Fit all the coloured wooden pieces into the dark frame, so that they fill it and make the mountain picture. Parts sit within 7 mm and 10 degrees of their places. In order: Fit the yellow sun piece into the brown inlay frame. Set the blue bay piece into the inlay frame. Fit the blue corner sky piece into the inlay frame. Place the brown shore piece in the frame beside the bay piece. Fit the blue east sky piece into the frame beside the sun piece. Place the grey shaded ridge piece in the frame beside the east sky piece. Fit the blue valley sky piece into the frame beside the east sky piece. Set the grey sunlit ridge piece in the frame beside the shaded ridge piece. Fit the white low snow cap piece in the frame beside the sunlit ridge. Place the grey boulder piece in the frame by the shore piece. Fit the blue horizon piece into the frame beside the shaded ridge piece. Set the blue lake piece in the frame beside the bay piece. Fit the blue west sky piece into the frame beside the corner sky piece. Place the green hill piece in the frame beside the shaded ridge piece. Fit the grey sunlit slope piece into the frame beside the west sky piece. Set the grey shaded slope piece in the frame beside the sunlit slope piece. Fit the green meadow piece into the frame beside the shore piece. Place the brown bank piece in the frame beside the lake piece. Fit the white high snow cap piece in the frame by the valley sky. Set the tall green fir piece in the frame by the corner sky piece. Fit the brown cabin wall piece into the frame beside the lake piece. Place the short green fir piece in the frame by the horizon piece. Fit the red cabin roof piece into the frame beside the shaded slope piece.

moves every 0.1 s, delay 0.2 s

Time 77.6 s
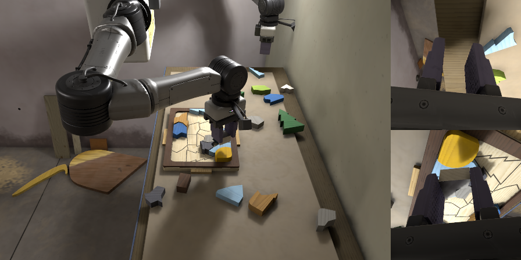C538 R519644426500600499419500441033e448591386 L571646562500600500480500402027e535590635

R496511507
R499511502
R500508500
R500505500
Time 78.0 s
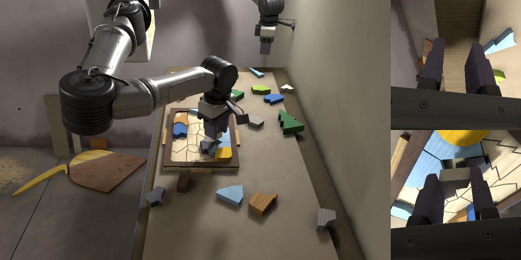C538 R515648433500600500430500429033e449591386 L571646562500600500480500402027e535590635

hold
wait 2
R501501500500499500500
hold
hold
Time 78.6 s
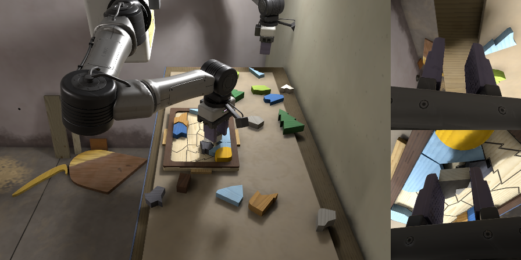C538 R515650433500600500430500429033e450591386 L571646562500600500480500402027e535590635

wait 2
R500501500
R500502500500500499500
R500504500
R500505500
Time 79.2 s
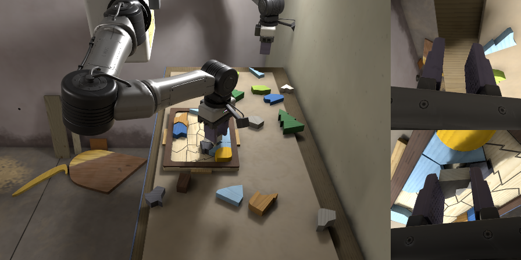C538 R515650433500600500430500428033e450591386 L571646562500600500480500402027e535590635

R500508500
R500509500
R500509500
R500507500
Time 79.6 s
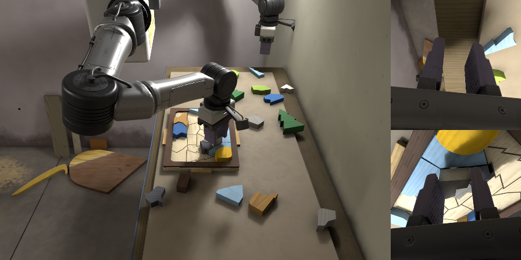C538 R515652433501600500431501428033e450591386 L571646562500600500480500402027e535590635

R500504500
R500501500500500501500
hold
R500500500
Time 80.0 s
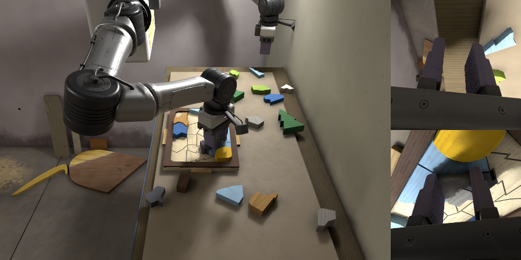C538 R515655433501600500431501428033e451591386 L571646562500600500480500402027e535590635

hold
hold
R500500500501500500510
R500500500501500500505
hold
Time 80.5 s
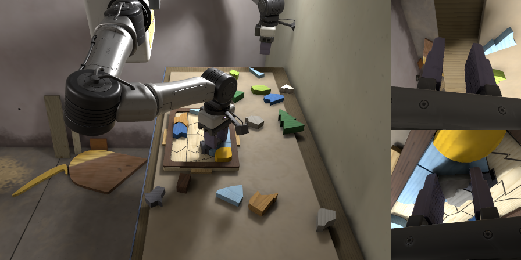C538 R515655433500600500431500428033e451591386 L571646562500600500480500402027e535590635

hold
hold
hold
hold
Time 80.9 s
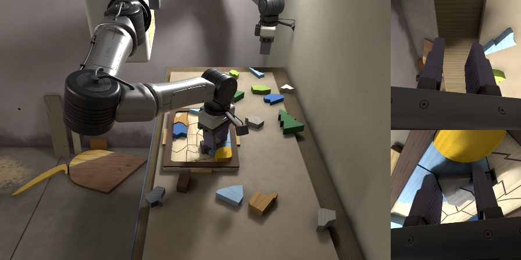C538 R515655433500600501431501428038e451591386 L571646562500600500480500402027e535590635

hold
R500497500
R500494500
R500490500
R500487499499500500510
R503487496500501500500
R508488491500504500500
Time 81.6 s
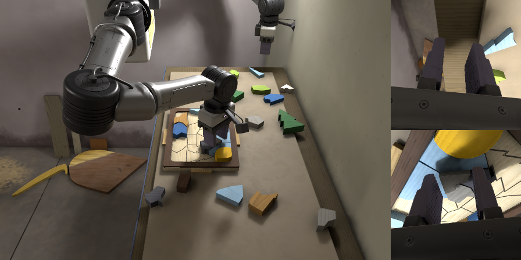C538 R515652433500600501431501428038e450591386 L571646562500600500480500402027e535590635

R517491481500509500500
R527494471500514500500
R535498462500518500500
R539499456499520500500
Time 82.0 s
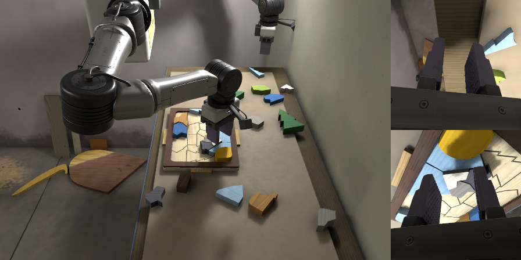C538 R519648429500600501426501433045e450591386 L571646562500600500480500402027e535590635

R541500454499521500500
R541500454500522500500
R541502454500522500500
R542503454499522500500
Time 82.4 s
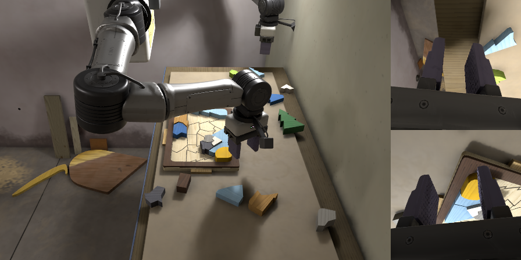C538 R534647411500600500410500455048e458590386 L571646562500600500480500402027e535590635

R542504454499522500500e537496506 Le501500500
R542504454499522500500e540495509
R542505454499521499500e544496512 Le501499500
R540507455499521500500
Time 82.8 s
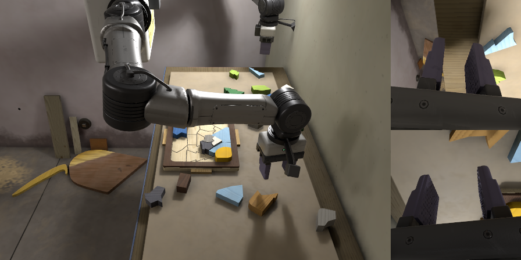C538 R551648392499600501401499486048e471589387 L571646562500600500480500402027e535590635

R537505459499520500500
R532504465499517500500
R522503476499511499500
R513502486499506500500
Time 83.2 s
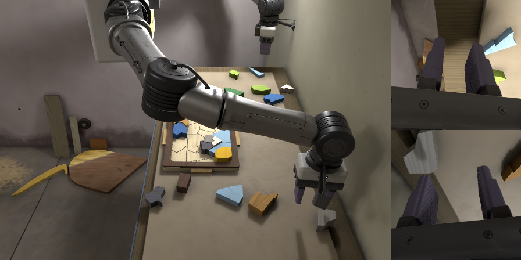C538 R568650374499600501401499516048e490589394 L571646562500600500480500402027e535590635

R505502493499503500500
hold
hold
hold
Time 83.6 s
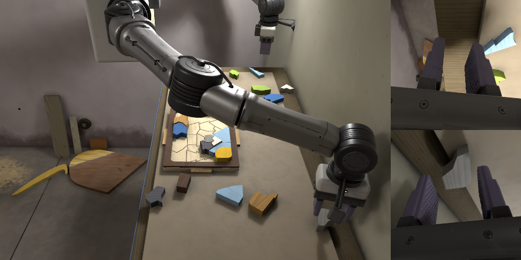C538 R574651367499600501404499527048e501591399 L571646562500600500480500402027e535590635

R499504499
R499507497500501500500
R499509496500502500500
R499509497500502500500
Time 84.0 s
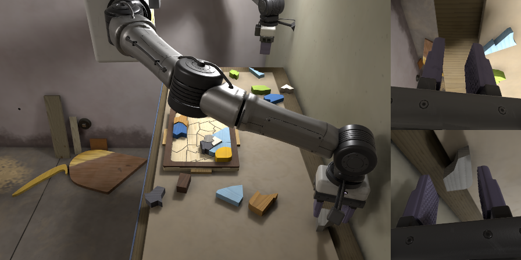C538 R574652366500600500404500528048e501591399 L571646562500600500480500402027e535590635

R500510499
R500511500
R500509500
R500505500
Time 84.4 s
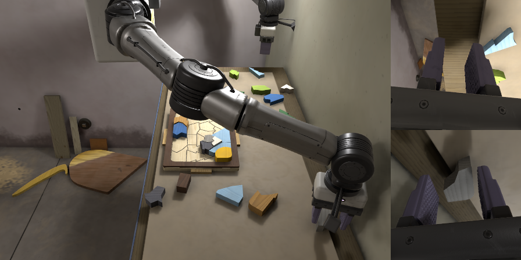C538 R574657365500600500405500530048e502593400 L571646562500600500480500402027e535590635

R500502500
hold
hold
R500500500500500500483
hold
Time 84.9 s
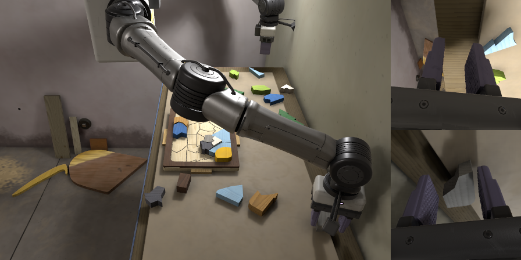C538 R574658365500600500405500530048e502594400 L571646562500600500480500402027e535590635

hold
hold
hold
hold
hold
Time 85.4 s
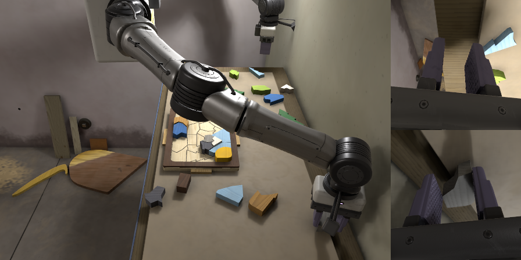C538 R574658365500600500405500530037e502594400 L571646562500600500480500402027e535590635

hold
R500495500
R500488499
R500477499
R500468501
R499465505500499500500
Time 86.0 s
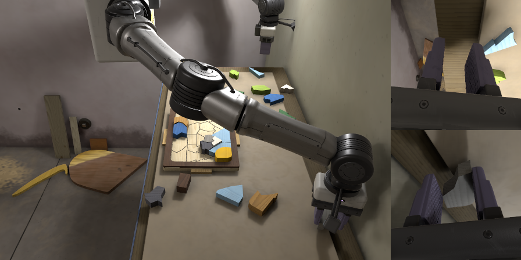C538 R574655365500600500405500530037e502593400 L571646562500600500480500402027e535590635

R496467511500497500500
R492474525500494500500
R488481540500491500500
R484489552500488501500e471493488
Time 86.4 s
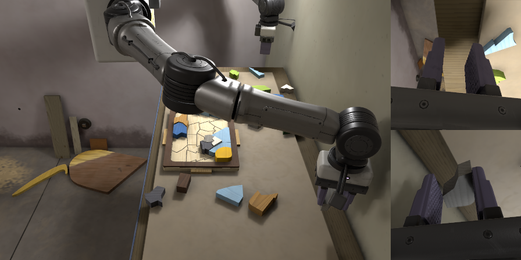C538 R573641368500600500404500527037e498587397 L571646562500600500480500402027e535590635

R482494559501486501500e475495490
R482498563501486500500
R482500563501486500500
R481500563501485501500
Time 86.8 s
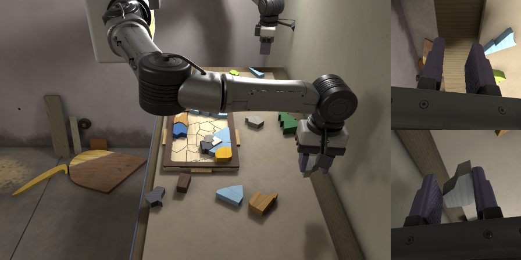C538 R566636390500600499400500510037e486584392 L571646562500600500480500402027e535590635

R481501563501485501500
R482501564501485501500
R482501563501485501500
R482502563501485500500e512494505
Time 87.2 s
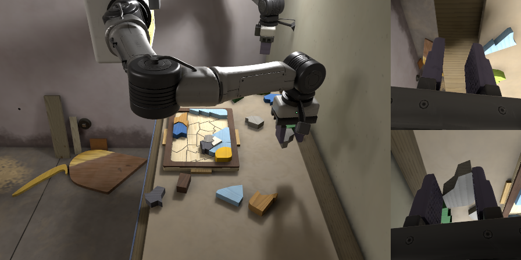C538 R559636416500600499401500489037e481585390 L571646562500600500480500402027e535590635

R482503563501485500500
R482504563501485501500
R482505564501485501500
R482506564500485500500
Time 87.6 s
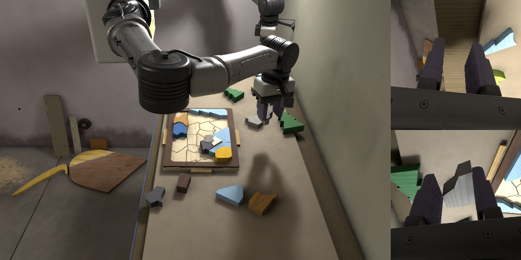C538 R550637445500600500406500465037e488583393 L571646562500600500480500402027e535590635

R482506562500486500500
R483505557501487501500e537495522
R486504549501489501500e534495522
R490503533501492500500e524497518
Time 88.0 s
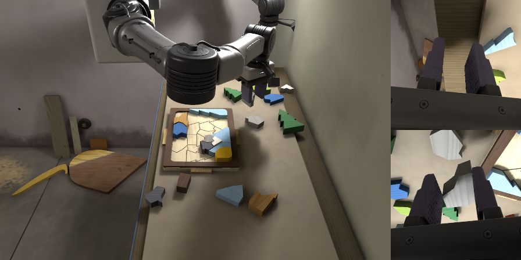C538 R543639471500600499415500447037e503582401 L571646562500600500480500402027e535590635

R494503519501495500500
R497501508
hold
R501500500
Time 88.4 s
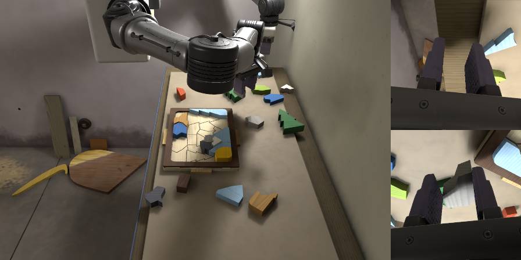C538 R540640480500600500420500440037e510581405 L571646562500600500480500402027e535590635

hold
hold
hold
B500500497
B499500488
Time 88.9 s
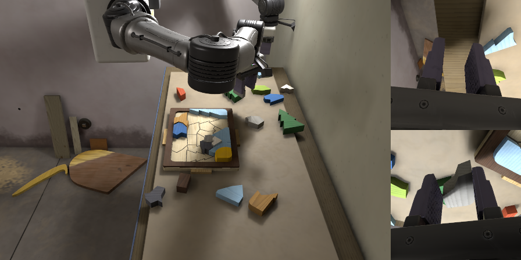C538 R540640480500600500420500440037e510581406 L571646562500600500480500402027e535590635

B497500475
B496500462
B495500451
B494500441
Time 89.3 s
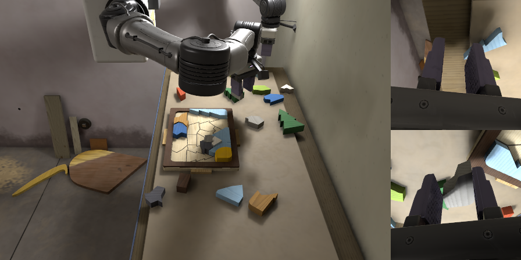C538 R537640476500600500417500444037e505581403 L572646556500600500475500403027e538590632

B493500432
B492499426
B492498422
B492498421
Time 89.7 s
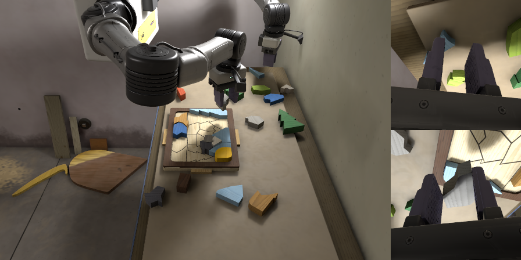C538 R522640460500600500408500460037e480581395 L570646533500600500458500409027e549590615

B492498421
B492498425
B493498430
B494497438
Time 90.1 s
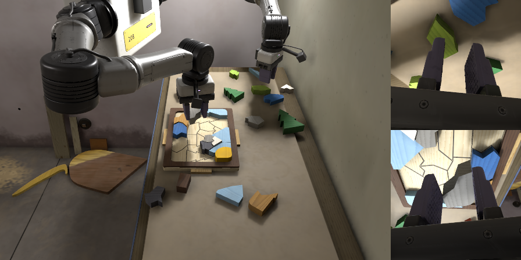C538 R498640443500600500402500482037e442581389 L562646503500600500439500421027e561590587

B496497448
B497498459
B498499471
R501500501500500501500 B498499484
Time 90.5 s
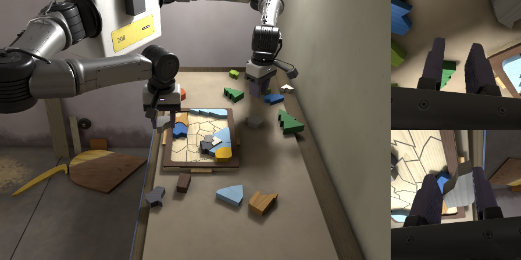C538 R478640433500600500400500499037e412581390 L551646481500600500426500433027e565590563

hold
hold
hold
hold
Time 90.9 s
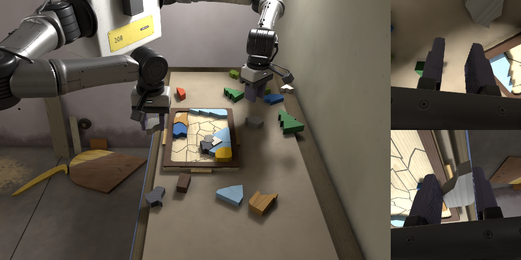C538 R473640431499600500400499503037e403581391 L548646476500600500423500436027e565590556

hold
R502500505 L500500505
R505501512 L502500512500501500500
R512503526 L504501527500503500500
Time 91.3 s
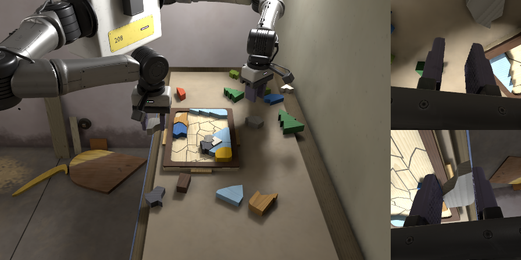C538 R473640431499600500400499503037e403581391 L548646477500600500423500436027e565590556

R518504539 L506501542500504500500
R523506552e557499507 L507501555500505500500
R525507557e566500514 L508501561500506500500
R523508554500499500500e564501518 L508503564500506500500
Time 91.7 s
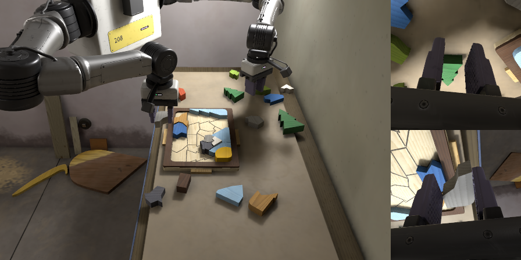C538 R479641444499600500400499503037e414581392 L550646490500600500421500439027e567590566

R520508547 L508504564500506500500
R514509532 L508506564501507500500
R508509518 L507507563501507500500
R503509507 L507507563500506501500
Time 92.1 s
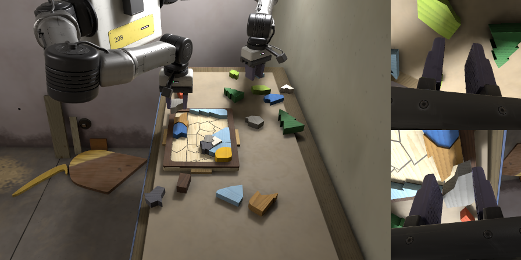C538 R488645465499600500400499502037e440582399 L553647516500600499415500447027e567590593

R501508502 L507507562500506501500
R500506500 L507506558500505500500
R499504499 L506504549500505500500
L504503533
